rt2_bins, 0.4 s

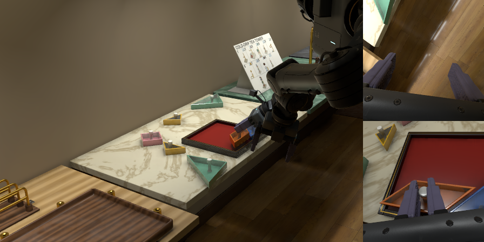R 290 -345 83, 73 -32 -60, -39 -92 1, 17. L 280 133 199, 15 -35 -93, -92 30 -26, 94. Base. Camera 591 1323 770, -4 -93 -36, -100 6 -4

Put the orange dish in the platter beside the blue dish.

0 127 128 121 128 128 128 254 128 128 128 128 128 128 0 128 128 128
